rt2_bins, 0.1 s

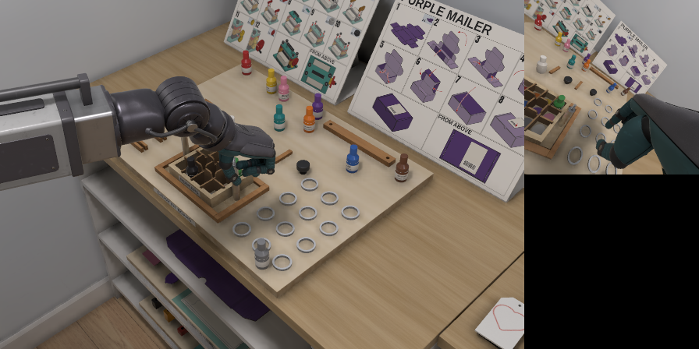R 668 15 153, 0 -1 -100, 99 13 -1, 4, tips 21 29 122, 21 67 123, 5 29 74, -9 31 82, -18 33 72. Base. Camera 372 -724 868, 30 68 -67, 91 -42 -3

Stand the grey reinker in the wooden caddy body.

0 124 112 125 129 128 121 245 128 128 128 128 128 128 128 128 128 128 128 128 128 128 128 128 128 128
